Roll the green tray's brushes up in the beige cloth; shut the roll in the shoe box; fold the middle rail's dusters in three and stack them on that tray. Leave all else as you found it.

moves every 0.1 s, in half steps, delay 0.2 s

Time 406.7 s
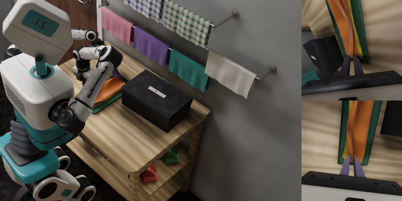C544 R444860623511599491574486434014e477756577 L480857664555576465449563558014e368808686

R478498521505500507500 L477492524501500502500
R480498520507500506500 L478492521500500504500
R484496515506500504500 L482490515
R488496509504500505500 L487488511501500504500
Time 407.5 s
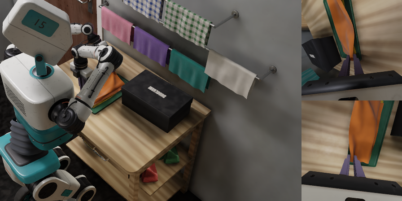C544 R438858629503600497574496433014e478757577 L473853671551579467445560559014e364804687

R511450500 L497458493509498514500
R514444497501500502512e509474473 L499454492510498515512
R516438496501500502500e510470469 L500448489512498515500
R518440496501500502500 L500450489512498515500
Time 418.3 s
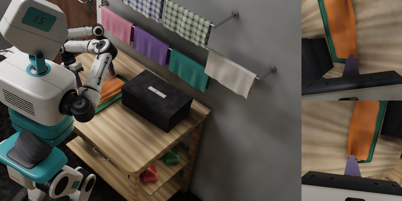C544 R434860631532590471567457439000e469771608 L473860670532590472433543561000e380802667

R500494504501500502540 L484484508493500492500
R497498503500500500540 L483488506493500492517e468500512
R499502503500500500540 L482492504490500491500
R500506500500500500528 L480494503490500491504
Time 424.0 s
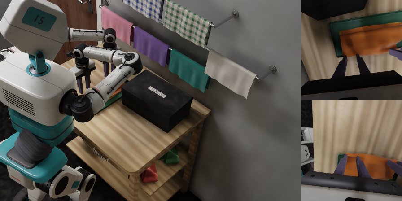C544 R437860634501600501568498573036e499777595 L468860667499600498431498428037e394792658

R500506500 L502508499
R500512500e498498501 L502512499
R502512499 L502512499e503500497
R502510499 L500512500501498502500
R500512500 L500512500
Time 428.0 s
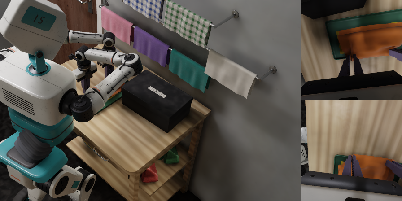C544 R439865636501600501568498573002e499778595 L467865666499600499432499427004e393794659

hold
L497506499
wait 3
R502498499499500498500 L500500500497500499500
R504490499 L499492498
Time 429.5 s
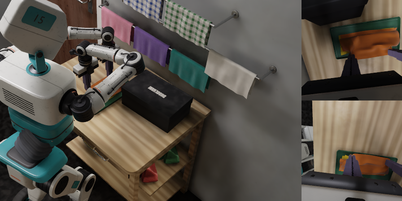C544 R443853634502600502568498573002e503773591 L470854662504600494432498427002e392790660

R520470480 L520474480493500494500
R523474476e517482472 L521478477493500494500
R525480476 L525482476495500493500
R525484476 L527486475495500493500
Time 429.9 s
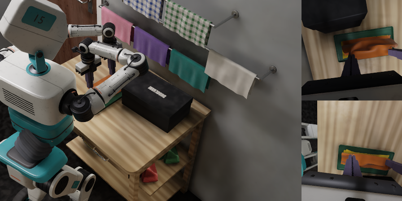C544 R447847629501600502568498573002e507769585 L474848658508599489432498427002e394788659

R526488473 L527490475495500493500
R527492475 L526494477496500495500
R515496484 L516496485497500497500
R504500494
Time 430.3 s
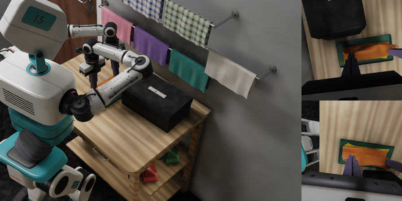C544 R453844623501600502568498573002e512769578 L480845653513598486431499427002e397788656

hold
L500502500
hold
hold
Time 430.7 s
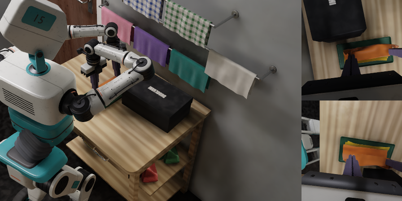C544 R453844623502600501568498573002e512769577 L481845652513598485431498427002e397788656

hold
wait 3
R508500493 L510500492e503492492
R515500484 L518500485499500498500
R518502480 L521500481499500496500
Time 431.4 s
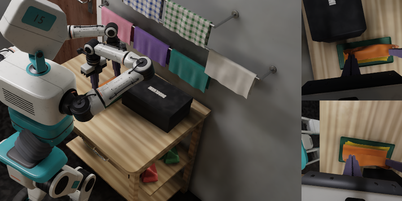C544 R454844622502600501568498573002e513769576 L481845651513598485431498427002e398787655

R518504485498502501500 L517504483497500497500
R515506488 L516508485497500497500
R510510488 L515510488
R509514490 L511512489499500498500
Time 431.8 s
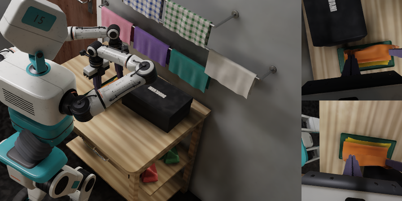C544 R458845619501600501569499572002e516770572 L485846648515597484431499427002e400788653

R508514493 L510514492499500498500
R505510496 L507510495
L501504497
hold
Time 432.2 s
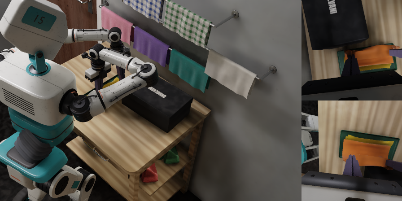C544 R459847617501600500569499572002e517771571 L488848646516597483431499427002e402789652

hold
R493502505502498499500e497490503 L494502507
R487504511 L487504511501500502500
R486504514 L484506515
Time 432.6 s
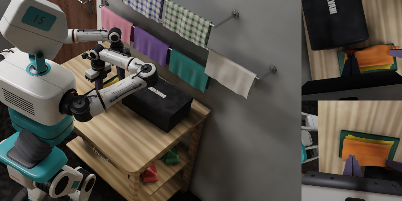C544 R459848617501600501569498573002e517771571 L487849646516597483431499427002e401790653

R485508512501500502500 L484506515501500504500
R484510515 L485508516504500505500
R482510515 L485510516504500505500
R480512516 L483512517504500505500
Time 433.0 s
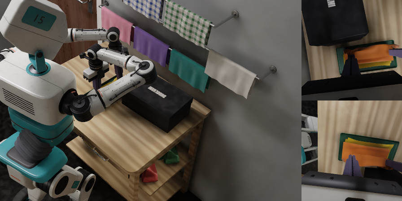C544 R455849620501600502568498573002e515771575 L483850649514598485431498427002e399790654

R480514516 L482512515507500506500
R484516515 L484514515507500506500
R485516512 L486516514504500505500
R487518511 L488518513504500505500
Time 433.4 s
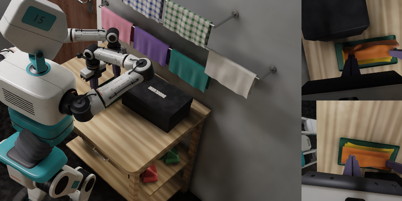C544 R452852624501600502568498573002e512772580 L480853653510599489431499427002e398791655

R489518511 L489518511506500504500
R490518508 L490516508506500504500
R492516507 L492516507504500505500
R494516507 L493514505
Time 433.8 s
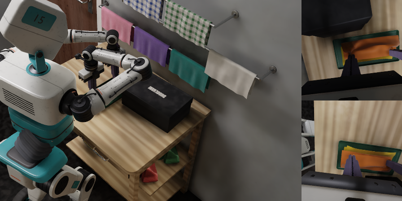C544 R449856626501600502568498573002e510774584 L477857655507599492432499427002e398792656

R495514504 L497514503503500503500
R496508501 L497508503
hold
R500500500
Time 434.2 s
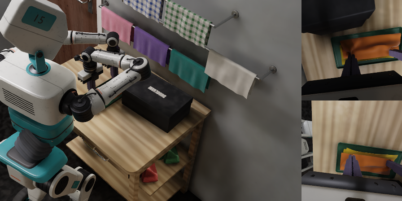C544 R448859627501600502568498573002e509776585 L476859656504600494432498427002e398793655

hold
hold
R498508501 L499506503501500502500
R497514503497500499500 L497512503503500503500
R497514503 L499514503503502503500
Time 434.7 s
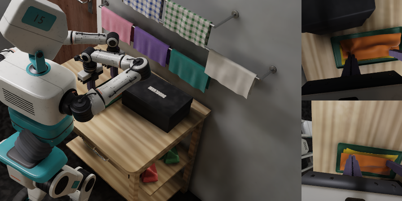C544 R448859627501600502568498573002e509776585 L476860656504600494432498427002e398793655

R496510501500500500510 L499510503503502503510
R497506499500500500505 L501506502503500501505
R497504497500500500510 L503504501500500500510
R496502495 L504502505
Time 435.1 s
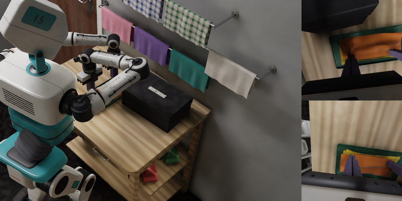C544 R447862627501600501568499573002e508778587 L476862657502600496431499427002e400794654

R495502493500500500519 L505502507500500500516
R495500493 L504502505
R493500494500500500509 L504500505500500500509
R493500494 L507500506
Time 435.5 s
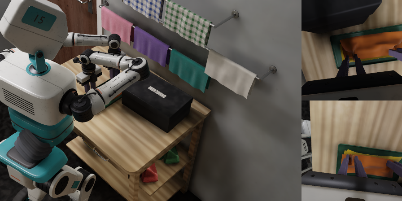C544 R446862626502600501568498573021e507778587 L477862658502600496431498428021e401794653

R493500494500500500505 L507500506500500500505
R496500495 L504500505
R497500497 L503500503
R497498497 L503500503
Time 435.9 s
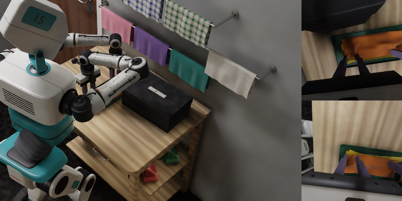C544 R445862625502600501568498573036e507778587 L478862659502600496431498428035e402794651

L501498502
R499496498e501492497 L501496502
R500496500e499490498 L501494502
R500496500
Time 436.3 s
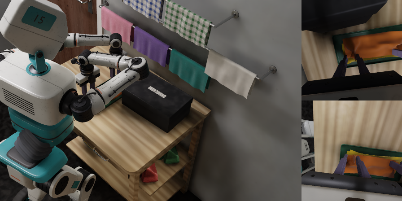C544 R445862624502600501568498573036e507777587 L478862659502600496431498427035e403794651

hold
hold
hold
R500488500501500502500 L500488500502498499500
R502474499e502496495 L502476499e500480500
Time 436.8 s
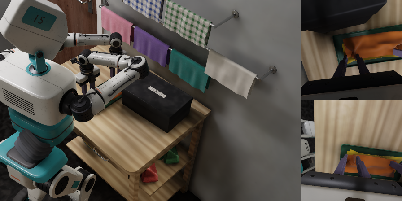C544 R444861624502600501568498573036e507776587 L478861659502600496431498428035e403794651

R502472499e503486492 L502474499
R501482497500500500491 L502482499500500500491
R499488496 L502490499
R496492495500500500474 L503494501501500502475
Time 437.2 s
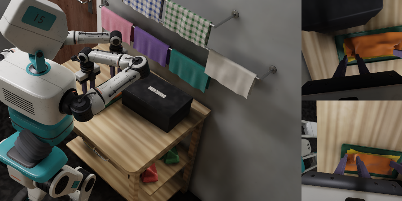C544 R445857624501600501569499573036e508774586 L478857659502600497432499427035e403790651

R495496493 L505496502
R495498491500500500465 L506498504501500502465
R495498493 L504498505
R496498495 L503500503503500501500
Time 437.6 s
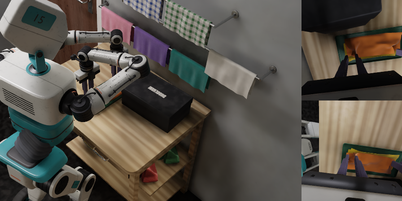C544 R444855623501600501568498573002e508773586 L479856660501600497432499427005e405790649

R499504496 L503504501
R502512499 L503510501503500501500
R503518501 L502514499
R503520503 L501516497501500502500
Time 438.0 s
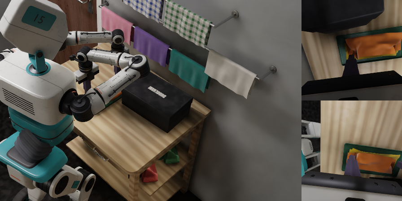C544 R444856622501600501568498573000e508773586 L480856660500600498432499427000e406790647

R506518504 L499516496
R508516505 L498516494
R510514509 L496514495
R511512511 L495514491
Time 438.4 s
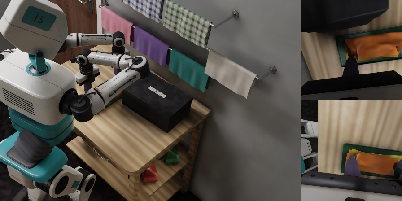C544 R445859623501600501568499573000e508776586 L480860660499600499432499427000e406792647

hold
R503502501 L497502499
hold
hold
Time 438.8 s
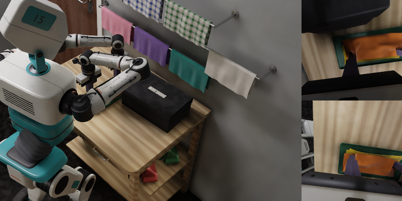C544 R446861624501600501568499573000e508777586 L479862658499600499432499427000e405793648

hold
R501502502 L499502498
R504506505 L497506497
R504508505 L497508497
R503508503 L497506497
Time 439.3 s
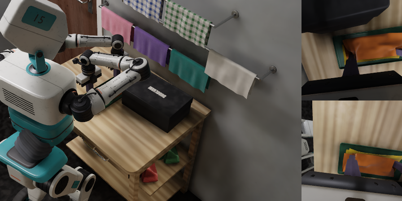C544 R447862625501600501568498573000e509777586 L479862658499600499432499427000e405793649

L499504496
hold
L500502500
hold
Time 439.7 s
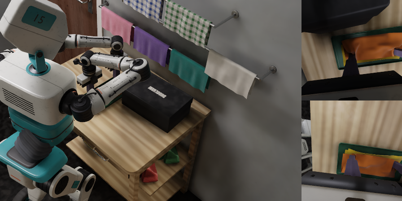C544 R447863625501600501568499573000e509778586 L478863658499600499432499427000e404794649

hold
L500502500
R497500497 L501502502
R493502494 L504500505
R493502492 L505500507
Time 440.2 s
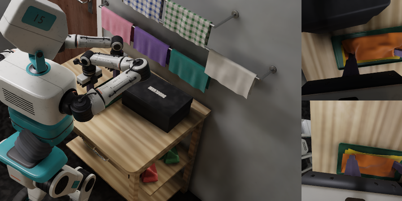C544 R447863625501600501569498573000e509778586 L478864658499600499432499427000e404794649

R493500492 L505502507
R491500493 L505502507
R491500493 L507502506
R493502492 L507502506
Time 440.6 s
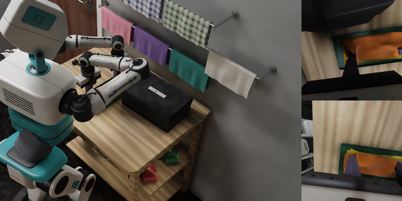C544 R445863623501600501569498573000e508778587 L479864659499600499432498427000e406794647

R493502492 L505502507
R491502493 L505502507
R491500493 L505502507
R493500492 L507502506
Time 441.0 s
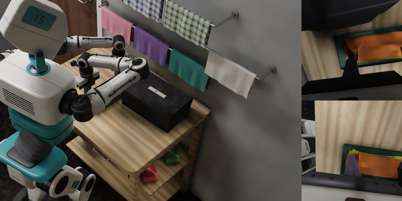C544 R443864621501600501568498573000e508778587 L480865661499600499432498427000e408794645

R493500494 L505502507
R496502495
hold
R500500500
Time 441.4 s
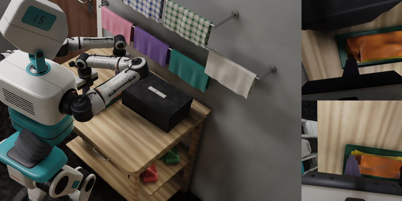C544 R442864620501600501568498573000e507778588 L481865662499600499432498427000e409795643

hold
R500498500
R502492499 L499492498
R503484501 L499484498499502498500
R503480503 L499478498497502497500
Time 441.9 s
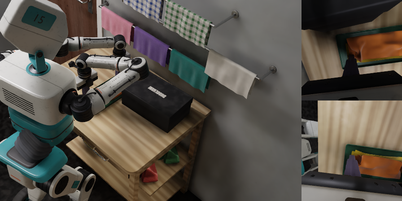C544 R442863620501600501568498573000e507778588 L481864662499600499432499427000e409794643

R505478507 L496478495497500497500
R508480510 L493478492497500497500
R511482511 L490480491497500497500
R507488508 L493488494
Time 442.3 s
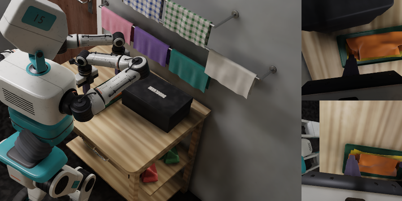C544 R443859621501600501569498573000e508776586 L480860661502600497431499427000e406792648

hold
hold
L500500500
hold
R498500501 L497500503 B500500498
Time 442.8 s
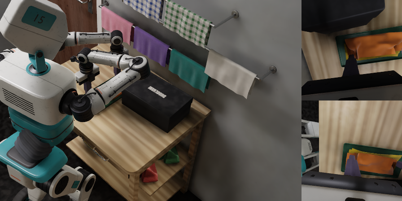C544 R444857622501600501568498573000e508775586 L480858660502600496431499427000e404792649

R497500503500498500500 L495500504499498498500 B500500494
R495500504 L494500507 B500500490
R493500505500496500500 L490500508500498500500 B500500487
R491500505500496500500 L486500509501496502500 B500500484
R488500509500496500500 L482500515500494500500 B500500481
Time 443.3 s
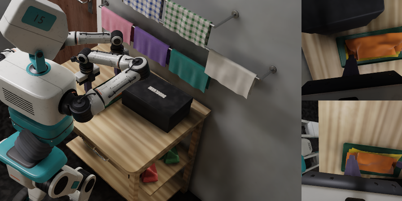C544 R445857622501600501569498572000e508775584 L481858659503600496430499428000e404792651

R487500511500494500500 L479500519500494500500 B500500479
R485500512500494500500 L476500522500494500500 B500500479
R483500513500494500500 L474500523500494500500 B500500479
R482500515500492500500 L472500523498492501500 B500500480
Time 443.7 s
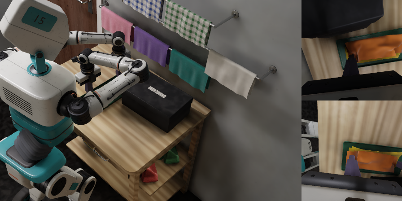C544 R446857621501600501571499571000e507775580 L483858657503600496429499429000e406792655

R482500515500492500500 L474500523498492501500 B500500483
R483500513500492500500e493502511 L474500523500492500500e475494524 B500500486
R485500512500494500500e486496514 L475500520500494500500 B500500488
R486500509500494500500 L480500516500494500500 B500500492
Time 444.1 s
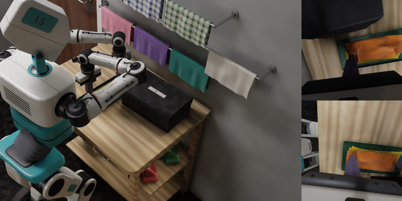C544 R446857621501600501570499571000e505776577 L483858657503600496430499429000e405792660

R490500508 L483500513 B500500496
R492500507500496500500 L486500514500496500500
R493500505 L489500511
R495500504 L494500507
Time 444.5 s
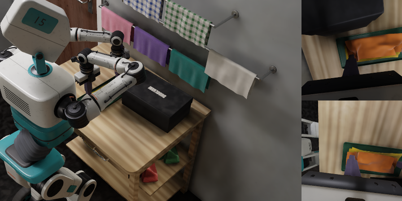C544 R444857622501600501569499572000e503776578 L480858659503600496431499428000e403792664

L496500501
hold
hold
R503508503 L499508496501500502500
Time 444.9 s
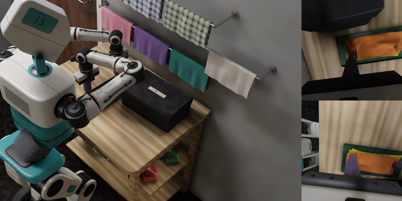C544 R444857622501600501568499573000e503776579 L479858660503600496431499427000e402792665

R509516507 L495516493503500503500
R509520507 L495520491503498503500
R508518505 L495518493503498503500
R507516506 L498514494
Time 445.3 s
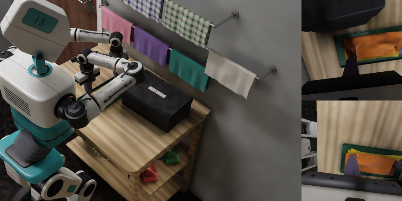C544 R445860624501600501568499573000e503777579 L479861659501600497432499427000e402793664

R504516505 L498512494501502502500
R503514503 L499512496501502502500
R503512503 L497510497501500502500
hold
